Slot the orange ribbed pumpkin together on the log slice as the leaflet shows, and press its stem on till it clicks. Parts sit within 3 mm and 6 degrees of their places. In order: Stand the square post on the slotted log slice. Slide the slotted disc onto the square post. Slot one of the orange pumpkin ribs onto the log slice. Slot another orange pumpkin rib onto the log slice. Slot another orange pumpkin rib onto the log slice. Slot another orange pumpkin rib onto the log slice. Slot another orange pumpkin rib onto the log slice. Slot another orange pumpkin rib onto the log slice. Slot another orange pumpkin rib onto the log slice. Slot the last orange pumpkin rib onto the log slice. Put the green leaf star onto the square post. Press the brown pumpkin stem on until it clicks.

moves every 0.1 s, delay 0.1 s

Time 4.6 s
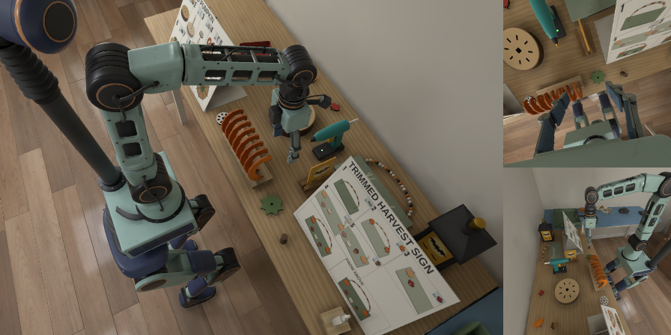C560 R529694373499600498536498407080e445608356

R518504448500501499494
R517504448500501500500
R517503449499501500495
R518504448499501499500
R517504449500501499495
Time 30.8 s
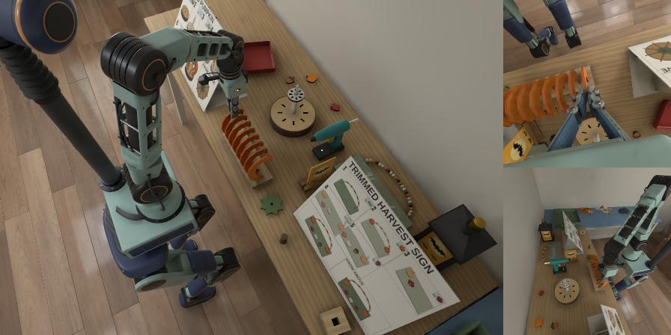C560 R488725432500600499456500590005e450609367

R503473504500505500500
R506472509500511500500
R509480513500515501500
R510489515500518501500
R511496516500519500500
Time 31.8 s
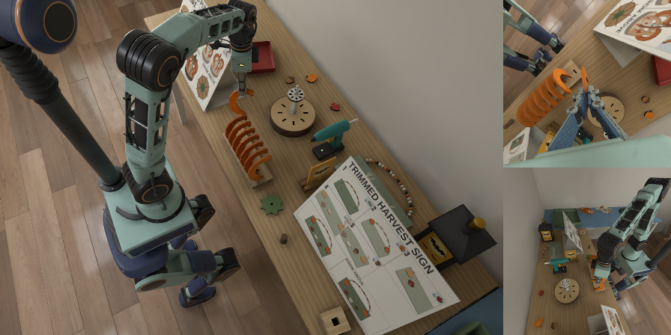C560 R498711445499600499509501600005e458612373

R511497516500519500500
R511498516500519500500
R511498516500519499500
R511497515500519499500
R511497515501519500500
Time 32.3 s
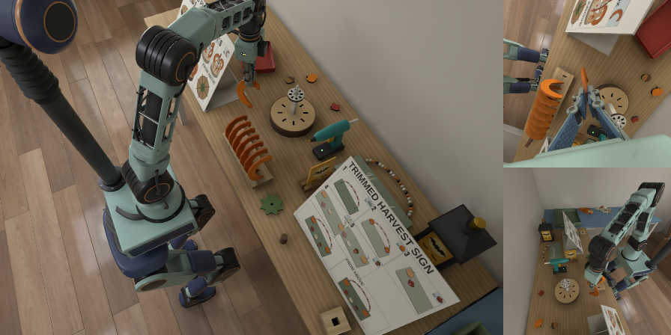C560 R504710454499600499544501590005e464616380

R512497514501518500500
R512497514500519500500
R512498514500519500500
R512498514500519500500
R512497512500518500500
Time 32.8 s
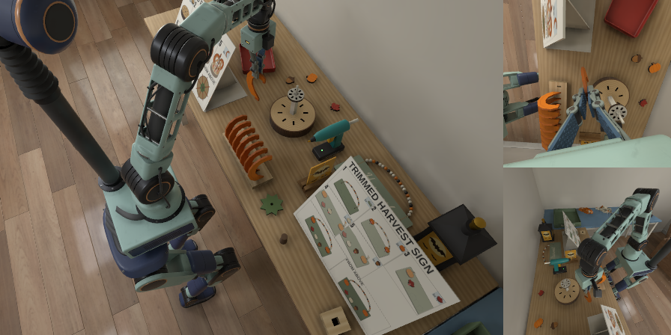C560 R510708462499600499573501568005e469621387

R513497511501519500500
R513498510501519500500
R514497509500519500500
R515498509500518500500
R514498507500518499500
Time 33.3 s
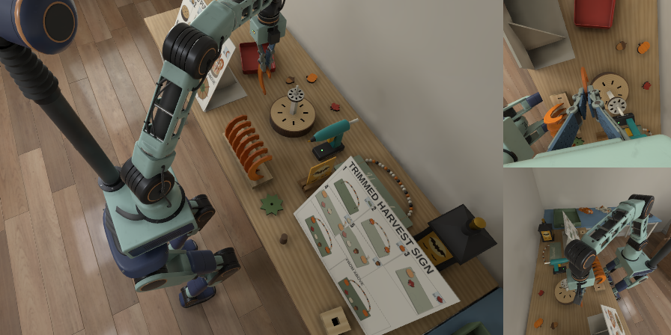C560 R518707468499600500593501538005e473626394

R515497506500519499500
R516497505500519500500
R517498503500519500500
R517498501500519500500
R518497500500518500500
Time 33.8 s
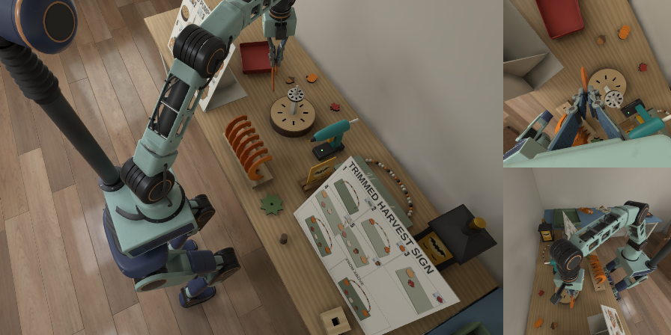C560 R526705470499600499600501502005e477631399

R519498497500518500500
R521498495500519500500
R521497493500519500500
R523497491500519499500
R522499490500518500500
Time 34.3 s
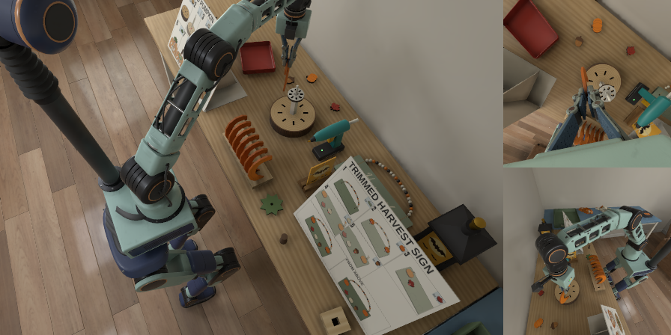C560 R538704468499600499594501466005e482636401

R522500490500519500500
R523504490500519500500
R523508490500518499500
R519519492500515499500
R515527494500512500500
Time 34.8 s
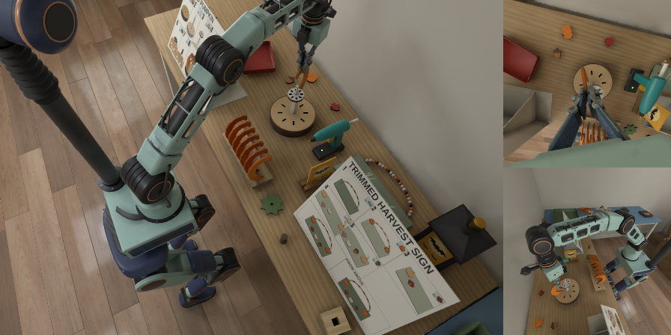C560 R551708462499600500575500434005e488641401

R508524497500507500500
R503516499
R500507500
hold
hold
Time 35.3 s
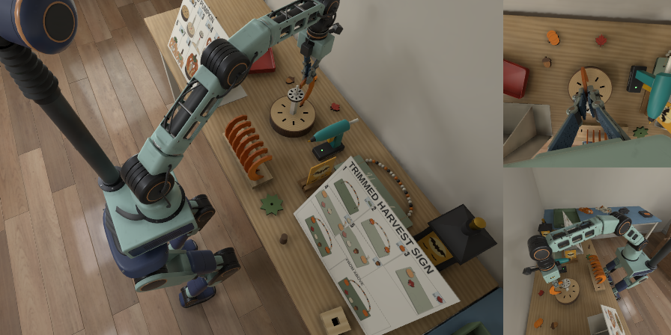C560 R553716461499600500571500429005e489642402

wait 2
R499501500
R499502501
R499504501
R500507500
R500508500
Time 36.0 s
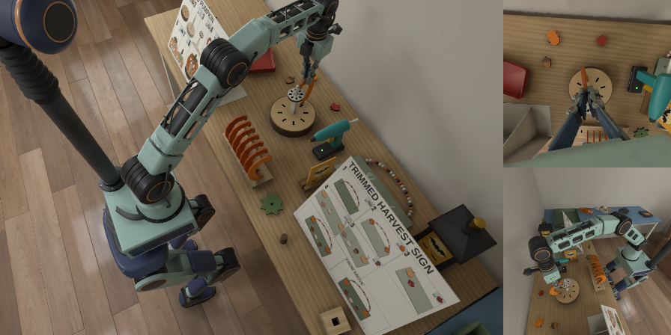C560 R553717461499600500571500430005e489642402

R500508500
R500507500
R500507500
hold
hold
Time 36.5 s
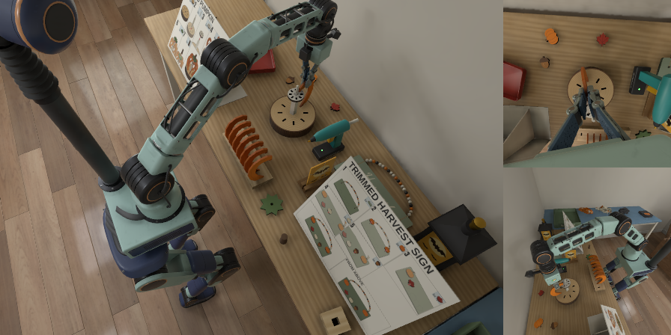C560 R553721461499600500571500430005e489643402

hold
R500500500500500500512
hold
hold
hold
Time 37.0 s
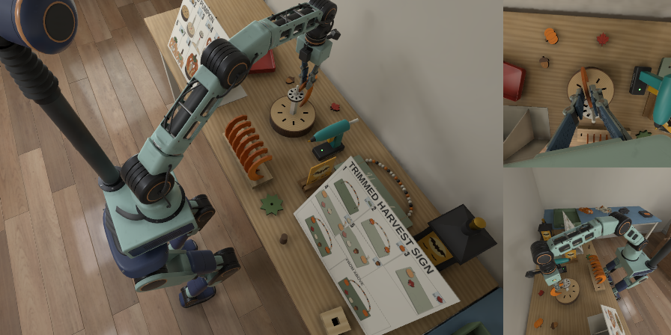C560 R553721461499600500571500430018e489643402

hold
hold
R500491500
R499480499
R493468496500501500500
R485463491500503500500
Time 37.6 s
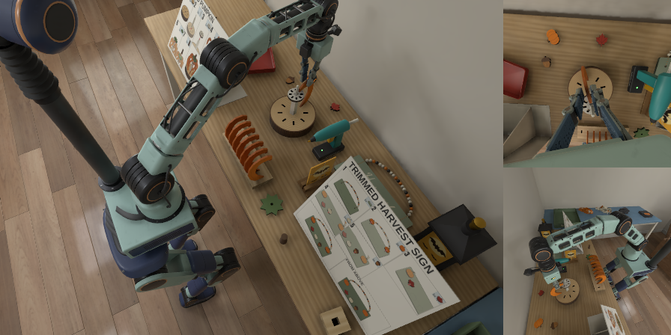C560 R551713461499600500570500429018e487640401

R472475483500505500500
R460491476500506501500
R454499472500507501500
R454500472500507500500
R453501473499507500500
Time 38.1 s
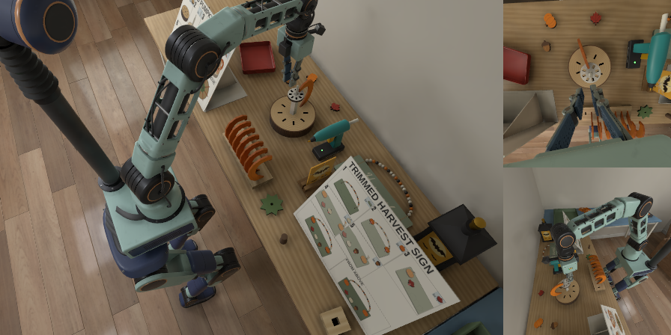C560 R531707448500600501562501421018e469620387

R453501473499507501500
R454501473499507501500
R454501473499507501500
R453501473499507501500
R455502474500506501500
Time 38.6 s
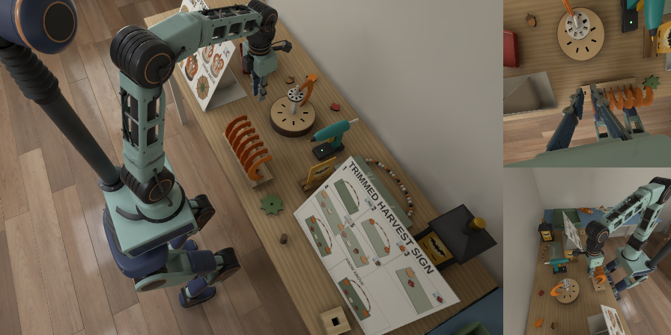C560 R502707432500600500550500413018e449610370

R462509477500505501500
R471516483499504501500
R483518491499503501500
R495514497
R500508499
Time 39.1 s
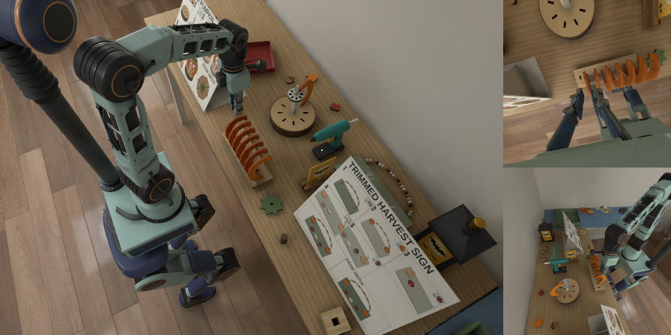C560 R492714425500600500545500410018e442608362

R500503500
hold
hold
hold
R500507500
R499515499
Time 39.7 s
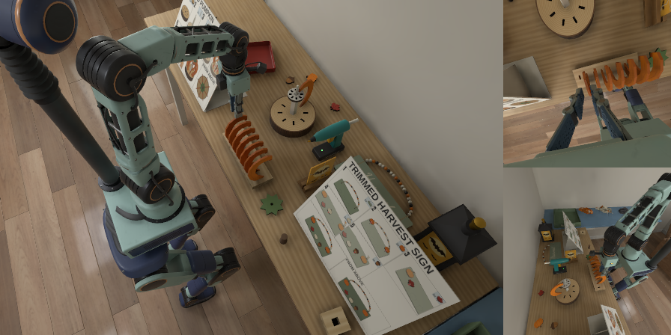C560 R491717425500600500545500411018e442608363

R499520499
R499520500
R500517500
R500512500
R500506499
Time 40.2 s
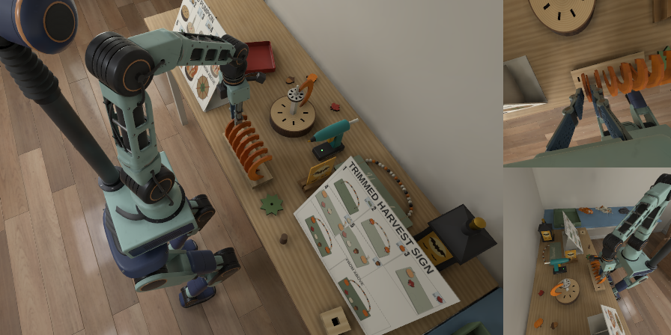C560 R491726425500600500545500411018e445609366

hold
R500500500
hold
R500500500500500500482
hold
hold
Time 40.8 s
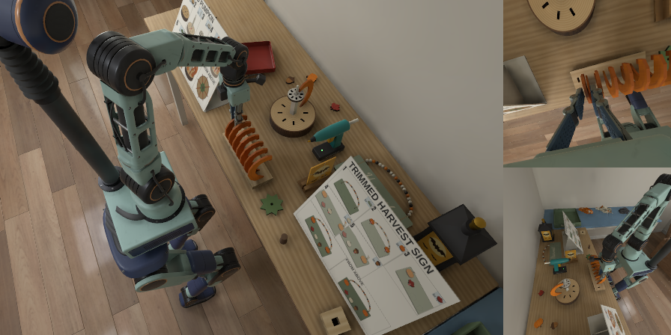C560 R491726425500600500545500411006e445609366

hold
hold
hold
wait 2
R500490500
R501479501
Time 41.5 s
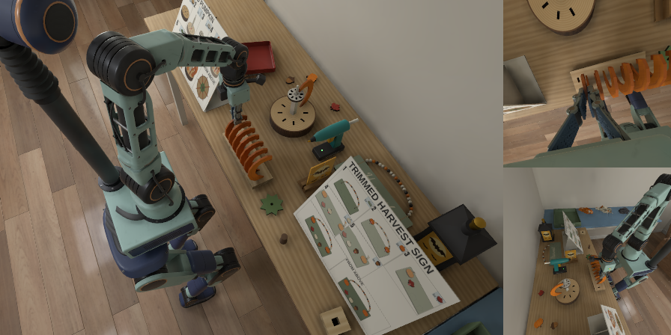C560 R491725425500600500545500411005e445609366

R506471505500505500500
R513470511500511500500
R518479516499515501500
R521491518499518501500
R523497520500519500500
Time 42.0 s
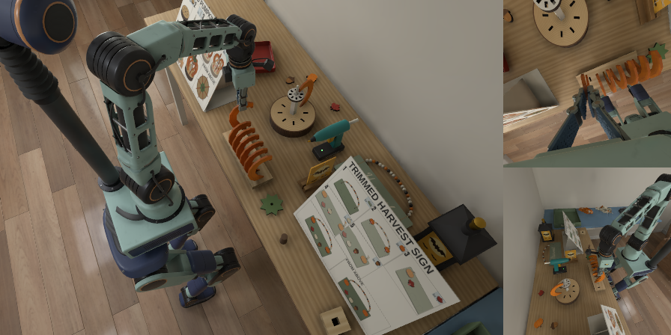C560 R498712431499600499525499403005e447609368

R523497520501519499500
R522497519501519499500
R523497519500520499500
R523497519500519500500
R522497519501519500500
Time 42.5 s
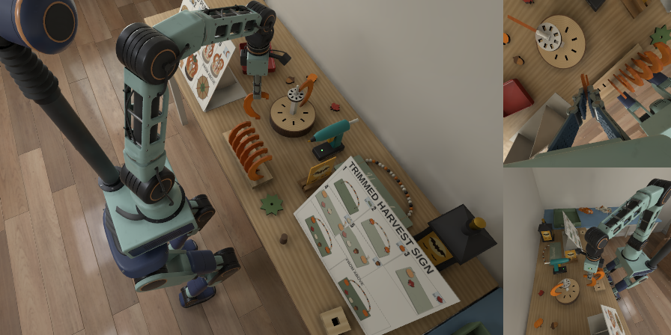C560 R511711442499600499488499401005e457614379

R523498519501519499500
R523498519500519499500e512511522
R522497519500518500500
R522497519501519500500
R523497519501519499500
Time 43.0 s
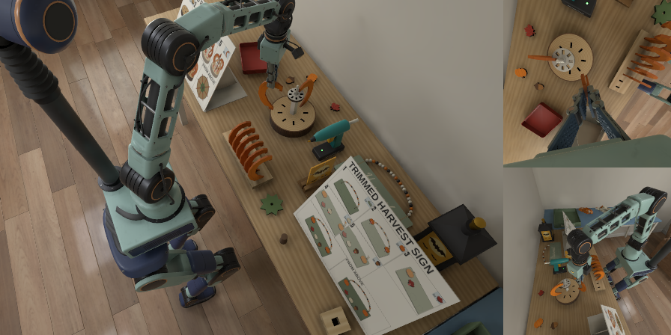C560 R525709453499600500449499414005e465620391

R522499519500518499500
R520506519500518500500
R518514516501515500500
R512515509501509499500
R505513503501504499500
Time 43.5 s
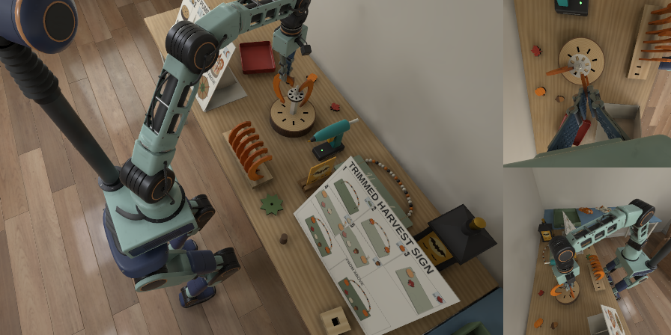C560 R534713461499600500429499429005e472629400

R500508500
hold
hold
hold
hold
R500502501
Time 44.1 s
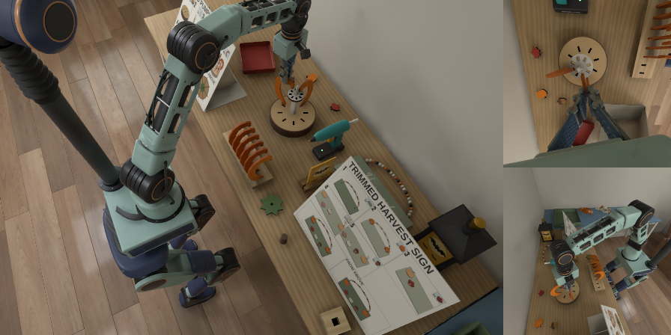C560 R534715461500600500429500430005e472629400

R501503501
R501505501
R500507500
R499508500
R500507500
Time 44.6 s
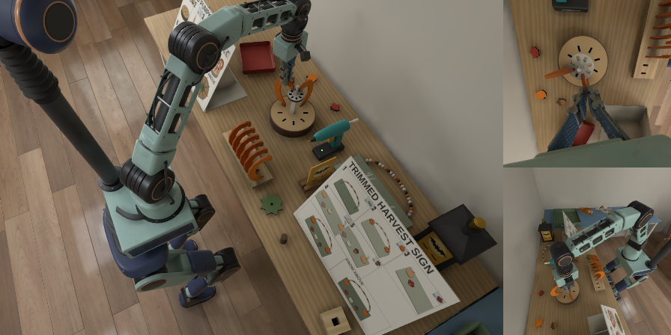C560 R534719461499600500429500430005e473630401

R500507500
R500507500
R500505500
hold
hold
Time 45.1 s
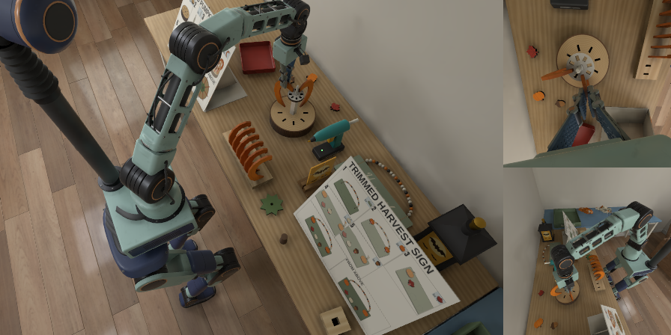C560 R534721461499600500429500430005e473630401

R500500500500500500512
hold
hold
hold
hold
hold
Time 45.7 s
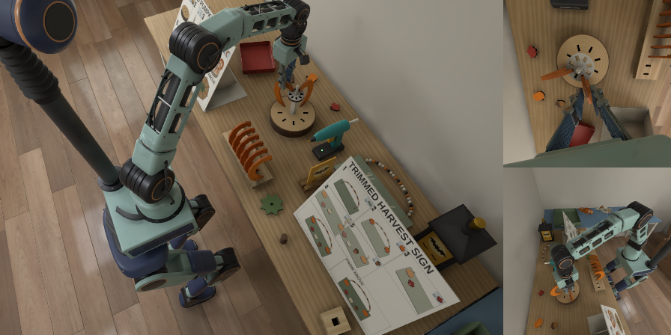C560 R534721461499600500429500430018e473630401

hold
R500491500
R499481499
R497470496500497500500
R494466493500494500500
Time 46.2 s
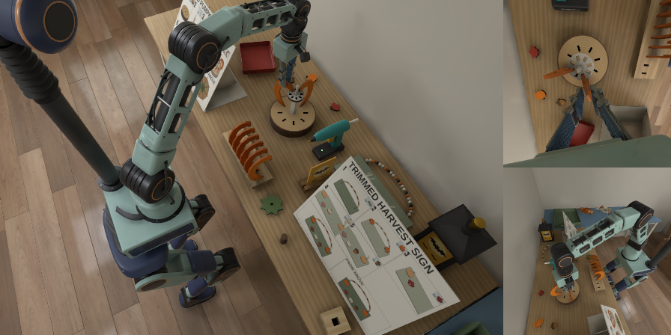C560 R534716461500600500429500429018e472628400

R488475487499489500500
R482488481499484500500
R480497478500482500500
R481499479500482500500
R481500479499482501500
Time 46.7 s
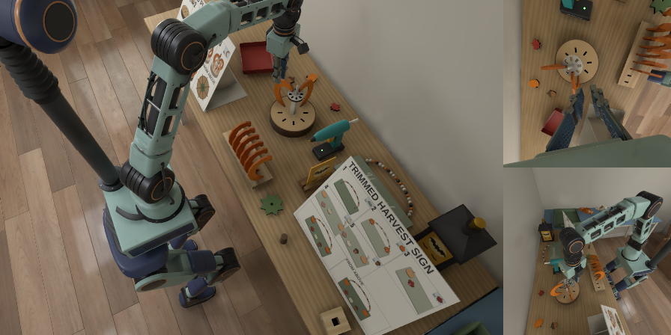C560 R526707452500600500450500413018e464619389

R481501479499483501500
R481501479500483500500
R480500479500482500500
R480500478499482501500
R481501479499483501500
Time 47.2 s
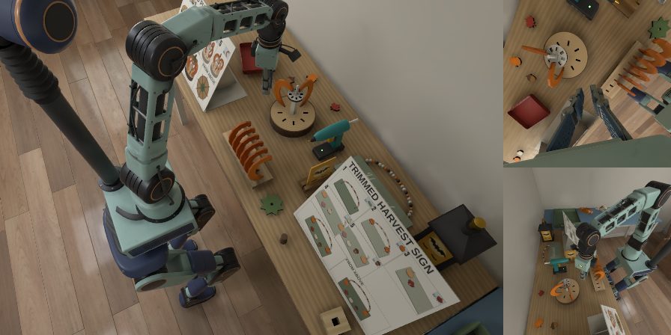C560 R515707440500600500483500402018e455613377

R481501479499482500500
R481500479499482500500
R481500479500483501500
R481501478500482501500
R480501478499482500500
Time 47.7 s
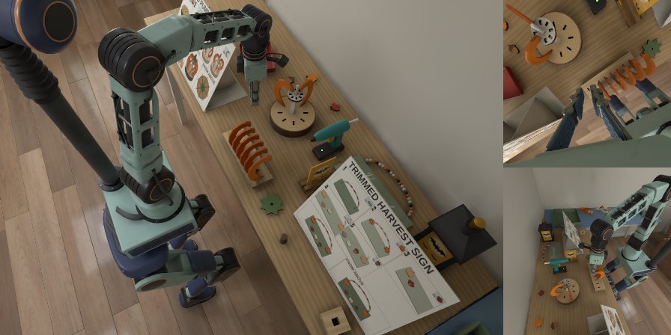C560 R504707429499600500516500401018e446609366

R480503480499483500500
R483510482500485501500
R486517484500487501500
R492517491499492500500
R497513497
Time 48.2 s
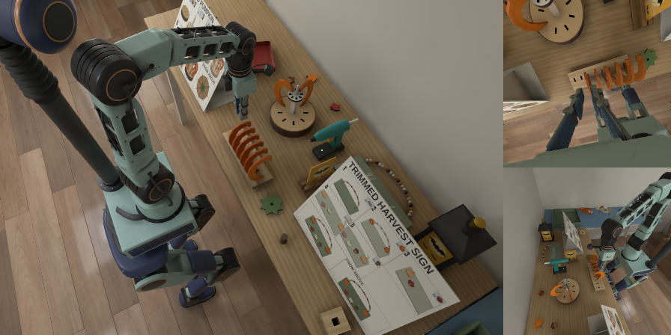C560 R495713418500600500545500411018e440607359

hold
R500502500
hold
hold
hold
R501508500
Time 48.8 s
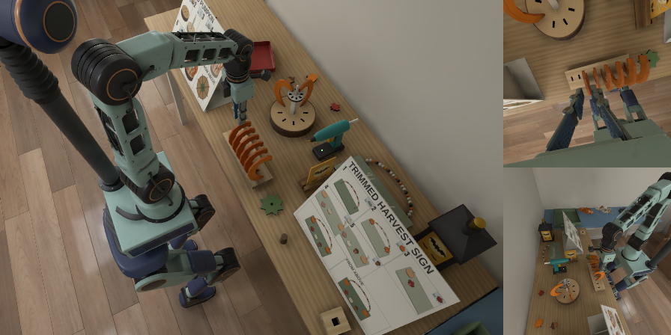C560 R494715418500600499545500411018e441607360

R501516501
R501519501
R500519500
R500516500
R500512500
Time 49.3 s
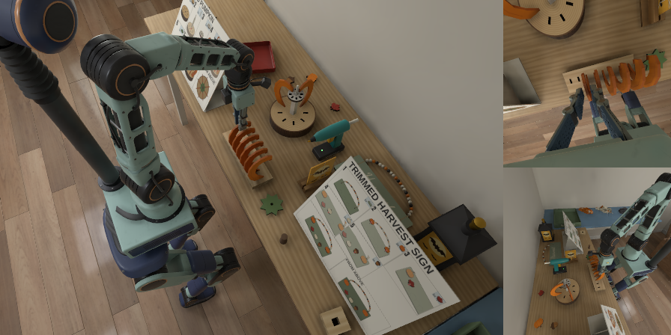C560 R495725418499600499545499411018e444608364

R500506500
hold
hold
R500500500500500500482
hold
hold
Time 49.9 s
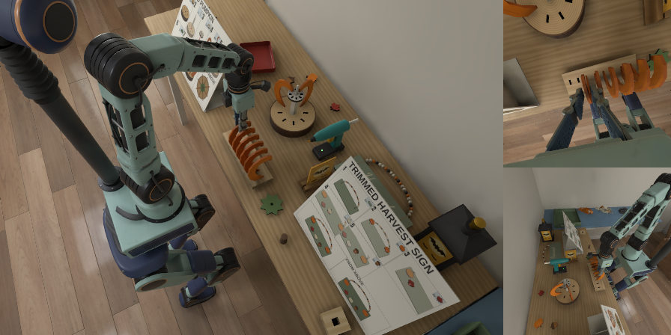C560 R495726418500600499545499411006e445608365

hold
hold
hold
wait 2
R500490500
R501480500
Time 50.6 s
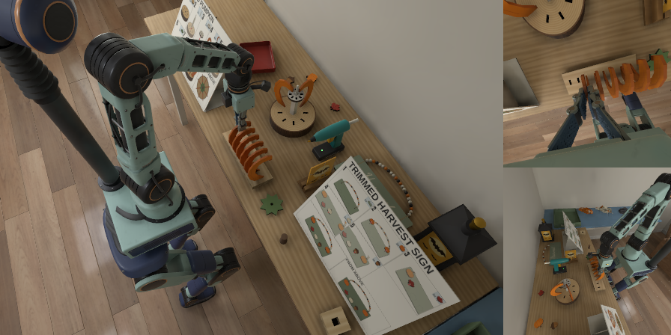C560 R495726418499600499545499411005e444608364

R508471505500498500500
R518468511500496500500
R530476519500493501500
R539488525500491501500
R545494529500490500500
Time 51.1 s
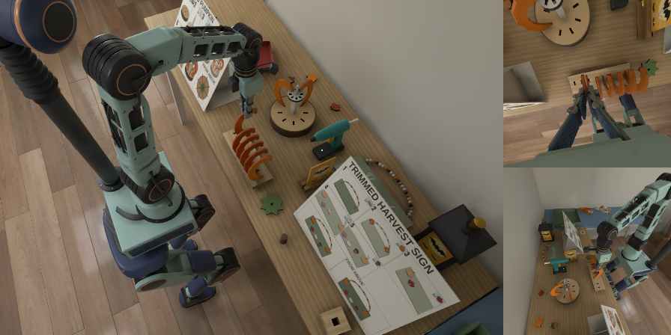C560 R504712425499600500552500414005e449609369

R544495528500490499500
R543495527501490499500
R543496527501490499500
R537505523500492499500
R528513518500494499500
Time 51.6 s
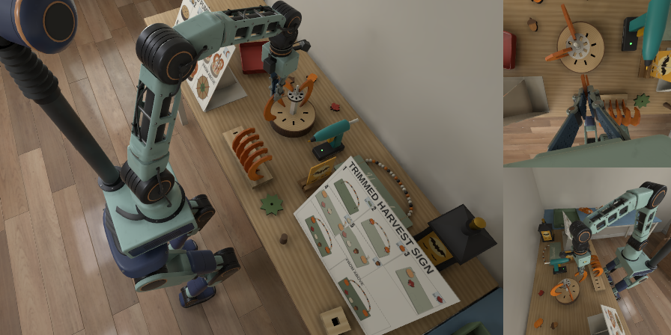C560 R528709440498600499567500426005e468619384

R515516510501496499500
R505513503
R500507500
hold
hold
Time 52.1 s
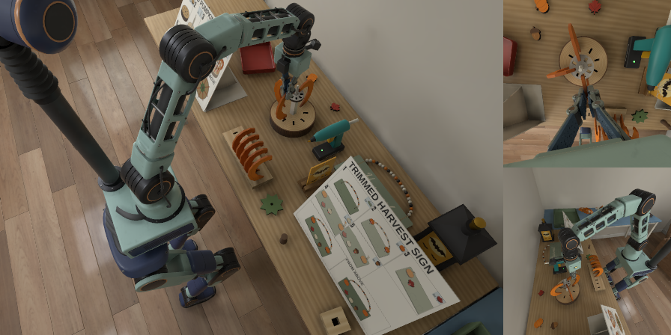C560 R534716443499600499570500429005e471621387

hold
hold
R500502499
R500504499
R500505499
R500506500
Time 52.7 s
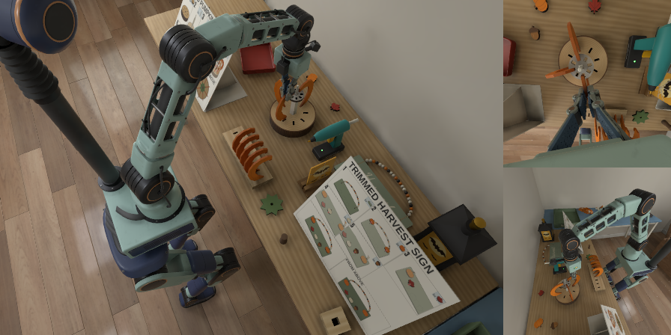C560 R534717443499600499570500429005e472622387

R500508500
R500508500
R500508500
R500507500
R500504500
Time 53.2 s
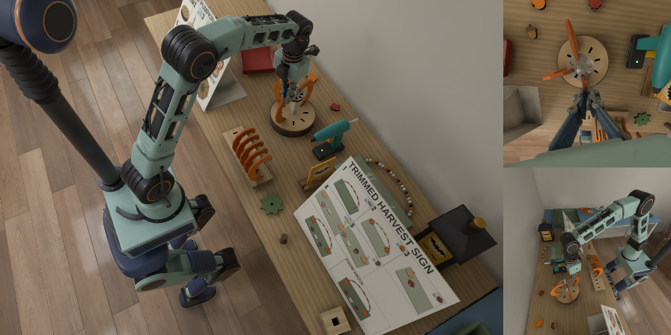C560 R534721443499600499570500429005e472622388

R500501500
hold
hold
R500500500500500500512
hold
hold
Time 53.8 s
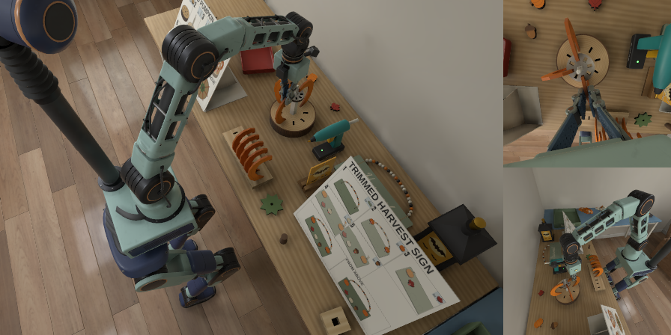C560 R534722443499600499570500429018e473622388

hold
hold
hold
hold
R500491500
R499479499
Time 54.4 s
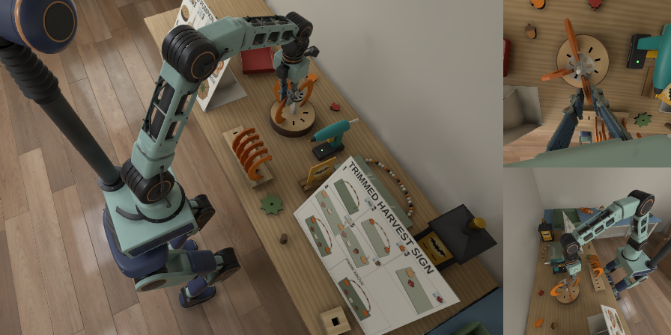C560 R534721443499600499570500429018e472622387

R494468494500502500500
R486465488500504500500
R474476478500506500500
R464492469500508500500
R460499465500510500500
